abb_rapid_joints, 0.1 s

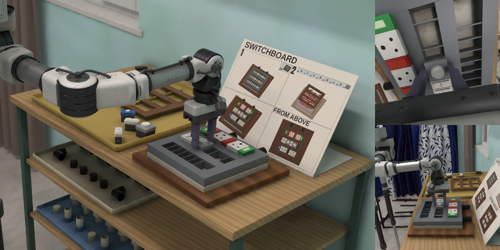R joints 93 86 -86 87 86 -94 -90, 607 -435 78, 0 1 -100, -99 11 0, 43. Torso joints 641. Base. Camera -545 -1455 818, 66 62 -41, 70 -71 5
MoveAbsJ [93.4,86.2,-85.9,87.2,86.4,-93.7,-90.2], vmax, fine, tool0;
g_MoveTo 43.2;
Set_torso [640.7];
Set_base [0.0,0.0,0.0];

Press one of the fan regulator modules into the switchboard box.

MoveAbsJ [93.1,86.3,-86.0,86.7,86.7,-94.1,-90.4], vmax, fine, tool0;
g_MoveTo 58.2;
